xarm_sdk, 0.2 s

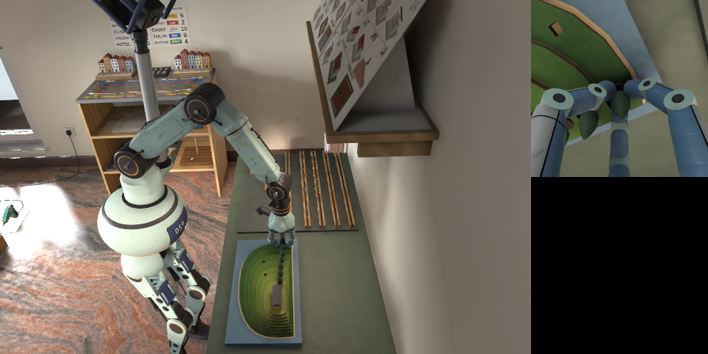R 515 -12 880, 0 0 -100, 71 71 0, 10, tips 0 -13 146, 12 7 146, -11 6 147. Base. Camera 821 -1022 1909, -27 77 -57, 95 29 -6
arm.set_servo_cartesian([514.5, -12.2, 879.7, 179.9, 0.1, 134.9])
arm.set_gripper_position(60)
arm.move_thumb(0.0, -12.7, 146.0)
arm.move_index(12.2, 6.8, 146.4)
arm.move_middle(-10.7, 6.2, 146.5)
base.move(0.0, 0.0, 0.0)

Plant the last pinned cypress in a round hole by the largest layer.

arm.set_servo_cartesian([514.7, -12.1, 879.3, 179.9, 0.1, 134.9])
arm.set_gripper_position(96)
arm.move_thumb(0.0, -15.8, 146.0)
arm.move_index(15.0, 8.8, 146.4)
arm.move_middle(-13.8, 8.3, 146.5)
